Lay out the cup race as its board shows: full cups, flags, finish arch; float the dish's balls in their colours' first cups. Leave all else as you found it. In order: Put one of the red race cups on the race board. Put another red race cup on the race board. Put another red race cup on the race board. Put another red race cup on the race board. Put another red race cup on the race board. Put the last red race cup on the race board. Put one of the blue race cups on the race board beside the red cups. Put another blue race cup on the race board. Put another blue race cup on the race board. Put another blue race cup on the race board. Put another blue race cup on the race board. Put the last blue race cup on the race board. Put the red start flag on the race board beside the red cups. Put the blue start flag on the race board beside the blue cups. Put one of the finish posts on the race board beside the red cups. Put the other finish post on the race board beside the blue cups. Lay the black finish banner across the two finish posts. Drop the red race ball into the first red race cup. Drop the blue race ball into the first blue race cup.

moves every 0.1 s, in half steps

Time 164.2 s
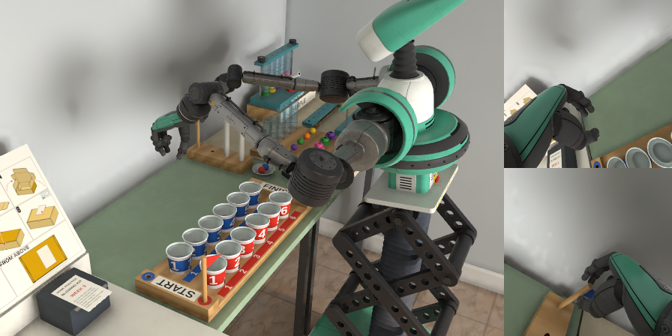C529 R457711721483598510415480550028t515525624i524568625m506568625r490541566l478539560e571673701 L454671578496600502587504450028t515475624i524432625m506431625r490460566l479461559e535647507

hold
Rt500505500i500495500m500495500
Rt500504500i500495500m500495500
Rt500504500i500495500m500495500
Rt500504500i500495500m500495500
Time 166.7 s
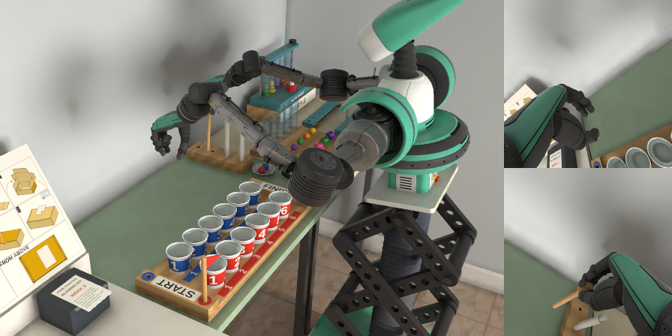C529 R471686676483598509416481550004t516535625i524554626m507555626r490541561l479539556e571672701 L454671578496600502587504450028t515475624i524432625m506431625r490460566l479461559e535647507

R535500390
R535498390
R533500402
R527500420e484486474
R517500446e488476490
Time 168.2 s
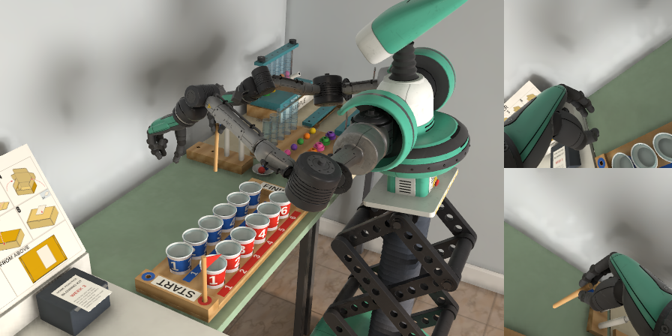C529 R477686644483598509415481550004t516535625i524554626m507555626r490541561l479539556e564671686 L451671571496600502587504450028t515475624i524432625m506431625r490460566l479461559e533647502

B495529500
B494534499
B494537499
B493541499
B492544500
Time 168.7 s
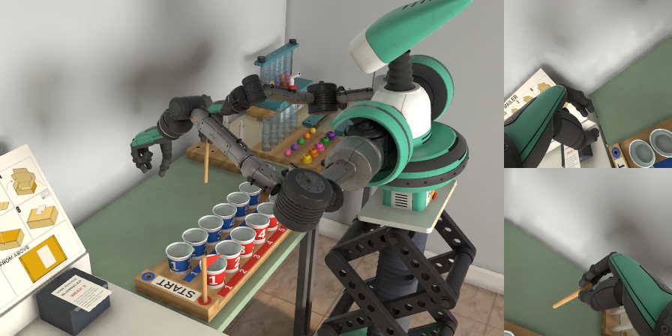C529 R471686625483598509416481550004t516535625i524554626m507555626r490541561l479539556e558671668 L444671554496600502587504450028t515475624i524432625m506431625r490460566l479461559e526647485

B492547500
B492549500
Rt499507498i500498499m499497499l500501499 B491551499
B491553499
B491554500
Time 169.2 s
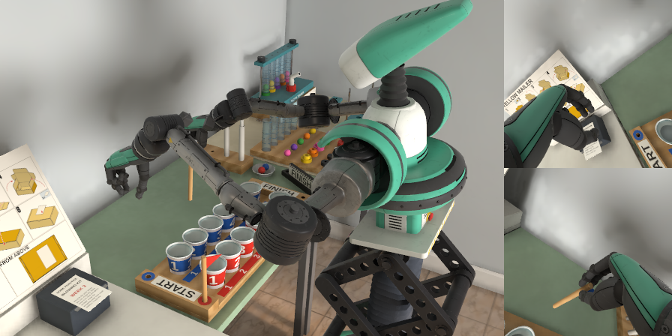C529 R461686600483598509416481550004t515536625i524554626m506555626r490541561l478540555e549671643 L435671528496600502587504450028t515475624i524432625m506431625r490460566l479461559e517647460

B491554500
B490554499
B491553499
B491552500
B491551500
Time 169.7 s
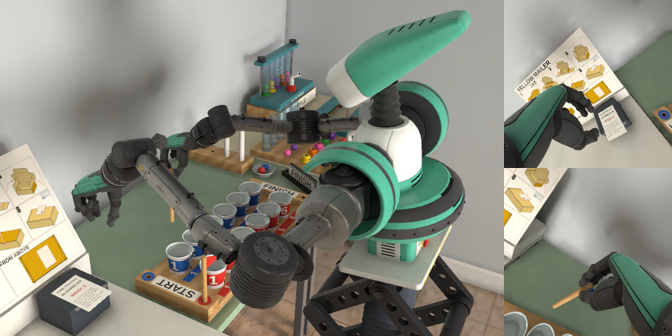C529 R451686573483598509416481550004t515536625i524554626m506555626r490541561l478540555e539671616 L425671501496600502586504450028t515475624i524432625m506431625r490460566l479461559e507647433

B491550499
B492547499
B493543500
B493540500
B494537500
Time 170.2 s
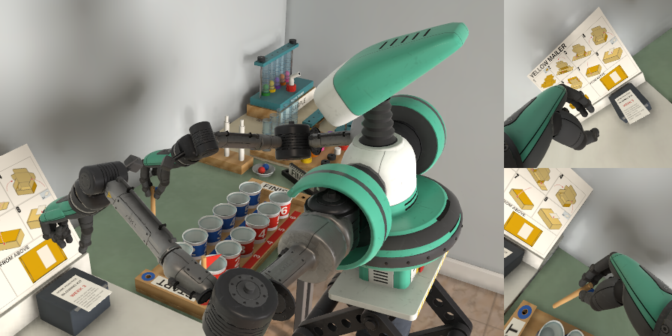C529 R443686551484598510416481550004t515536625i524554626m506555626r490541561l478540555e530671593 L416671479496600502586504450028t515475624i524432625m506431625r490460566l479461559e498647410

B494533500
B495528500
B496524499
B497519499
B498514500
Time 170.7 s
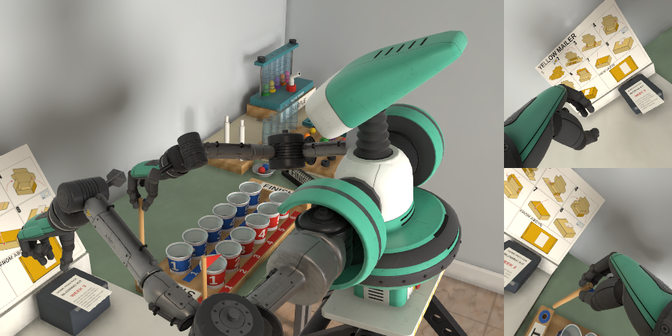C529 R438686539484598510416481551004t515536625i524554626m506555626r490541561l478540555e525671580 L412671467496600502586504450028t515475624i524432625m506431625r490460566l479461559e493647396

B498509500
hold
Rt501506498m500496498
hold
hold
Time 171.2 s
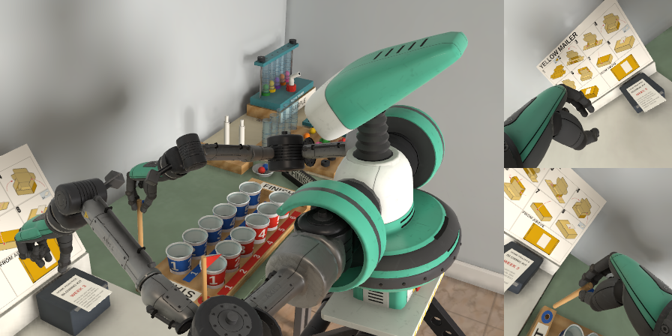C529 R438686538483598509416481551004t516536625i524554626m506555626r490541561l478540555e524671578 L411671466496600502586504450028t515475624i524432625m506431625r490460566l479461559e492647394

hold
hold
hold
hold
R502514504
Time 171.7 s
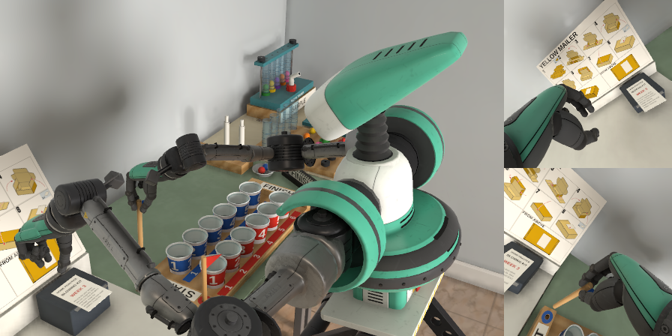C529 R438686537483598509416481551004t516536625i524554626m506555626r490541561l478540555e524671578 L411671466496600502586504450028t515475624i524432625m506431625r490460566l479461559e492647394

R502530504
R504540504
R504542506
R504542508
R502538506
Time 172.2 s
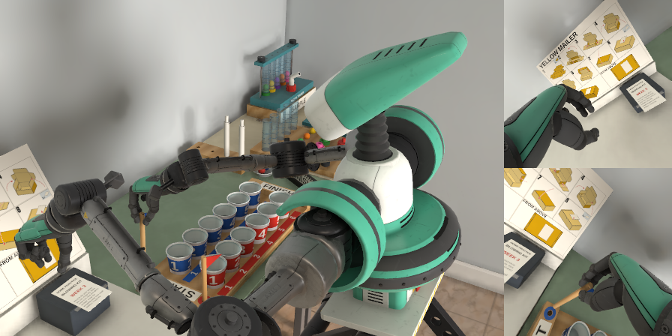C529 R439697539483598509416481551004t516536625i524554626m506555626r490541561l478540555e527676579 L411671466496600502586504450028t515475624i524432625m506431625r490460566l479461559e492647394

R502524504
hold
hold
hold
hold
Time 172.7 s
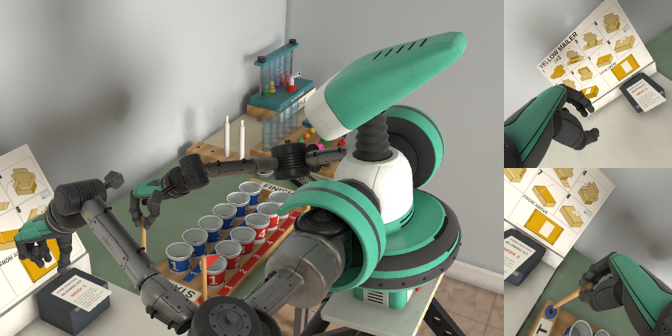C529 R439699539484598510416481551004t516536625i524554626m506555626r490541561l478540555e528678580 L411671466496600502586504450028t515475624i524432625m506431625r490460566l479461559e492647394

hold
R500498498
hold
hold
hold
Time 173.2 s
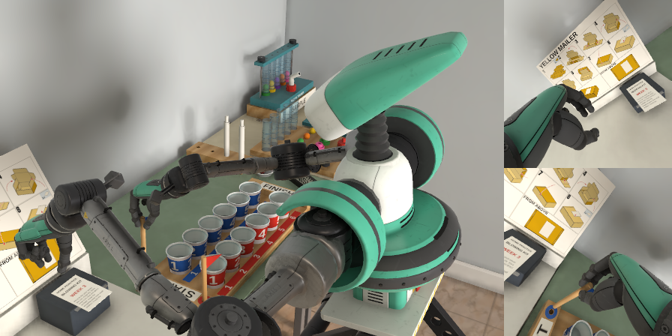C529 R439699539484598510416481551004t516536625i524554626m506555626r490541561l478540555e528678580 L411671466496600502586504450028t515475624i524432625m506431625r490460566l479461559e492647394

R510502496
R518504492
R514504492
R506504496
hold
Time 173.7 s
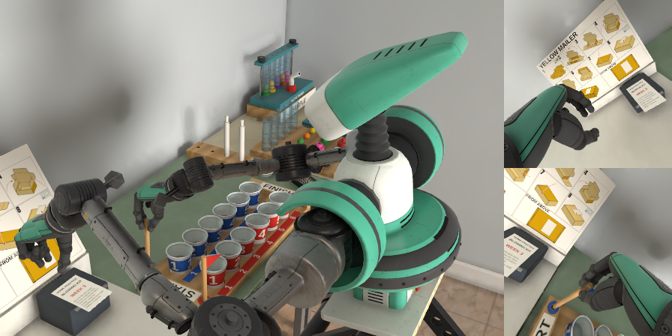C529 R441700538483598510416481551004t516536625i524554626m506555626r490541561l478540555e529679580 L411671466496600502586504450028t515475624i524432625m506431625r490460566l479461559e492647394

hold
hold
R500504500
R500510500
R500516500
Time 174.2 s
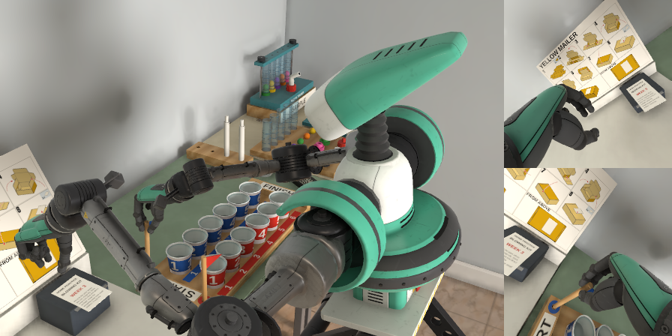C529 R441702538484598509416481550004t516536625i524554626m506555626r490541561l478540555e529679580 L411671466496600502586504450028t515475624i524432625m506431625r490460566l479461559e492647394

R500518500
R500512500
hold
hold
R496510500500500496500e496494498
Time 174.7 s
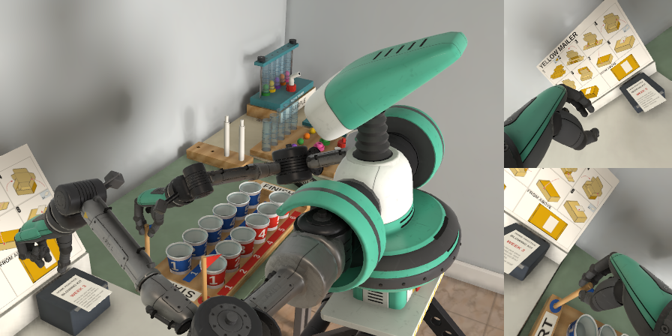C529 R441704538484598510416481550004t516536625i524554626m506555626r490541561l478540555e529680580 L411671466496600502586504450028t515475624i524432625m506431625r490460566l479461559e492647394

R492520498500500494500
R492526498
R498528500500500498500
R500520500t499506498i499497499
hold
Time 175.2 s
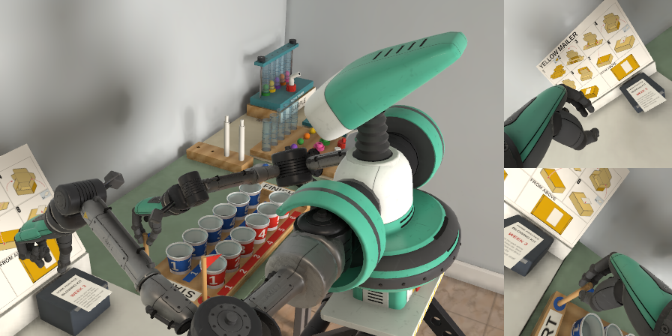C529 R440710537487599510415484551004t515536625i524554626m506555626r490541561l478540555e529681578 L411671466496600502586504450028t515475624i524432625m506431625r490460566l479461559e492647394

hold
hold
Rt500503499i499499499m500498499
Rt501500500i500501500m500499500
Rt500499500m500501500
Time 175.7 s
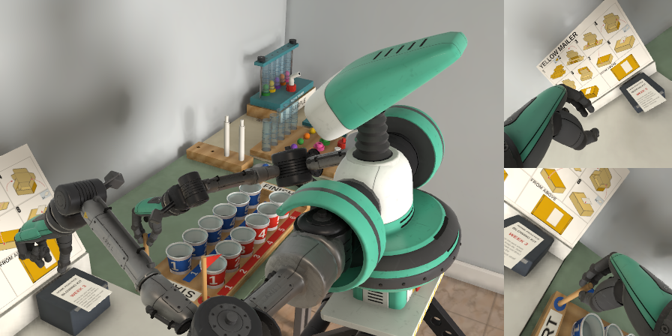C529 R440710537487599510415484551005t516535625i524555625m506555626r490541561l478540555e529681578 L411671466496600502586504450028t515475624i524432625m506431625r490460566l479461559e492647394

Rt500499500i500502500m500502500
Rt500498500i500502500m500503500
Rt500497500i500503500m500503500
Rt500492500i500509500m500509500r500500502l500500502
Rt500488500i500514500m500514500r500499503
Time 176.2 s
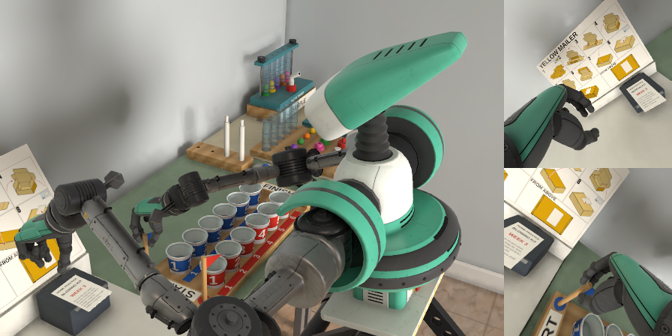C529 R440710537487599510415484551018t515529625i524562625m506562626r490541562l478540556e529681578 L411671466496600502586504450028t515475624i524432625m506431625r490460566l479461559e492647394

Rt500491500
Rr500500502l500500502
Rt500499500r500500502
hold
Rl500499501
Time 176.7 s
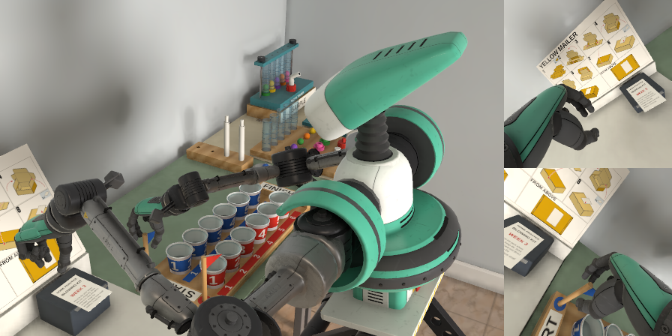C529 R440710537487599510415484551035t515522625i524571625m506572626r490541565l478540558e529681578 L411671466496600502586504450028t515475624i524432625m506431625r490460566l479461559e492647394

Rl501499501
R502486500l501499501
R502464500
R502452506
R504454516
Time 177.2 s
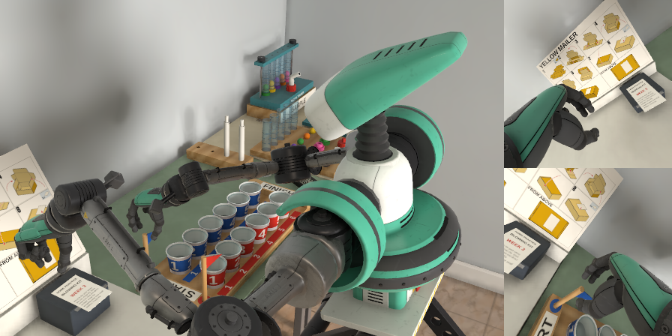C529 R440703538487599510415484550035t515522625i524571625m506572626r491541566l479539559e528679579 L411671466496600502586504450028t515475624i524432625m506431625r490460566l479461559e492647394

R510466542
R515480574500502498500e525492552
R521490596498504498500e537496564
R521494606498504498500e545500564
R523496608498504498500e549502560
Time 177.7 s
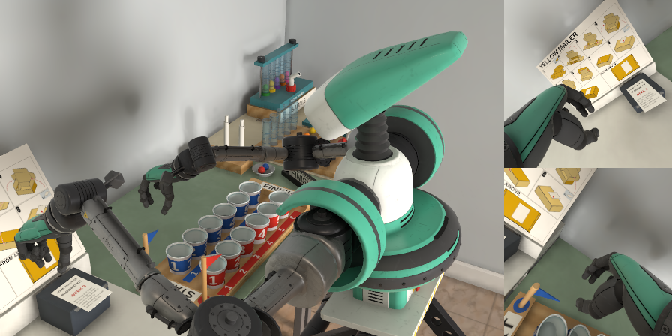C529 R445699560488599509416485553035t515522625i524571625m506572626r491541566l479539559e536678592 L411671466496600502586504450028t515475624i524432625m506431625r490460566l479461559e492647394

R523496608498506498500e549498556
R523496608498506498500
R521496608498506496500
R523494610498506496500
R523494610498506496500
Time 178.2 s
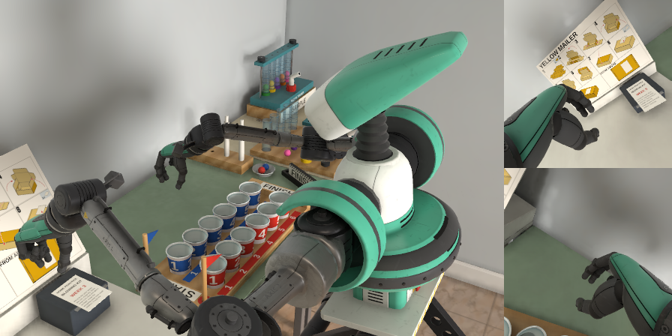C529 R451698589491599507419489558035t515522625i524571625m506572626r491541566l479539559e549677605 L411671466496600502586504450028t515475624i524432625m506431625r490460566l479461559e492647394

R523496608498506498500e546486536
R521496608498506498500
R521494608498508496500
R523496608498508496500
R523496608498506498500
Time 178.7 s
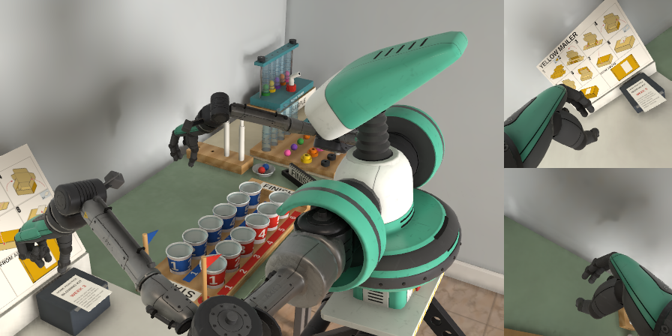C529 R457697618495600505422493563035t515522625i524571625m506572626r491541566l479539559e559674612 L411671466496600502586504450028t515475624i524432625m506431625r490460566l479461559e492647394

R523496608498506498500
R523496606498506496500
R521494608498506496500e516480514
R521494608498506498500e510478512
R523496608498506498500e504480508
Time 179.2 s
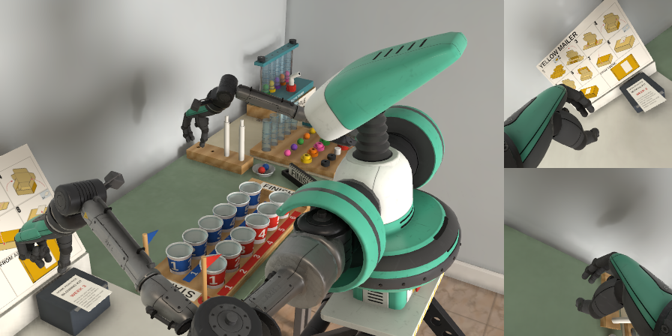C529 R463696646498600502426497567035t515522625i524571625m506572626r491541566l479539559e564670616 L411671466496600502586504450028t515475624i524432625m506431625r490460566l479461559e492647394

R523496608498506498500
R523496608498506498500
R521496606498506498500
R519496606
R517498596500504500500
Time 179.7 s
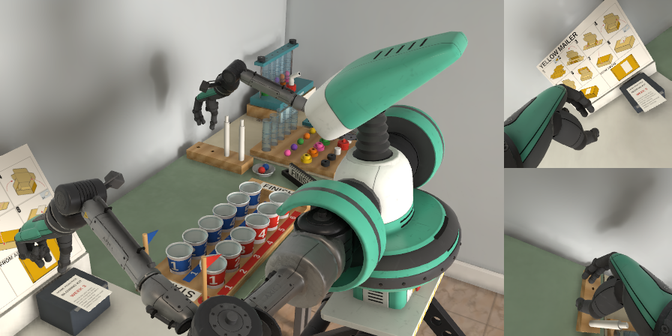C529 R470695675500600500429500570035t515522625i524571625m506572626r491541566l479539559e560664616 L411671466496600502586504450028t515475624i524432625m506431625r490460566l479461559e492647394

R513496580
R510496552
R504498522502500498500
hold
hold
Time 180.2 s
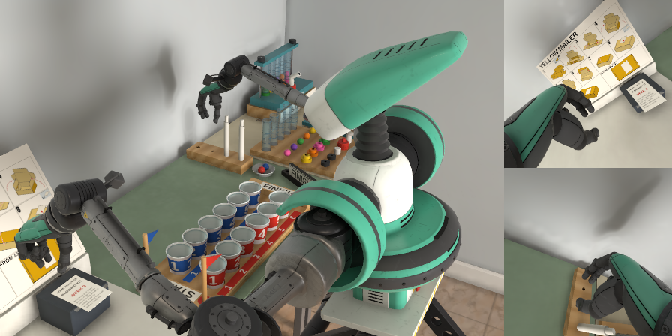C529 R471694684500600500430500571035t515522625i524571625m506572626r491541566l479539559e553657613 L411671466496600502586504450028t515475624i524432625m506431625r490460566l479461559e492647394

hold
B500496500
B500485501
B500470502
B501458502
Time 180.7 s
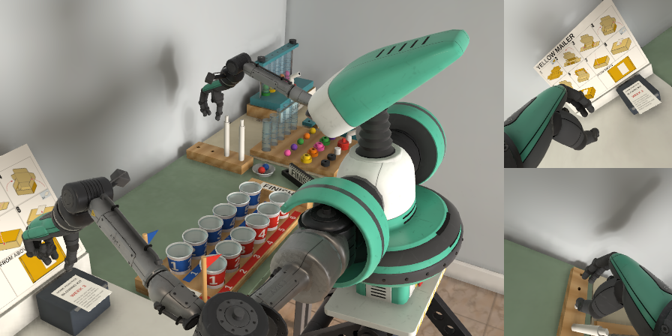C529 R474694689501600501429500571035t515522625i524571625m506572626r491541566l479539559e555657618 L415672471496600503586504450028t515475624i524432625m506431625r490460566l479461559e495647399

B501453502
B500456502
B500466502
B500482501
hold
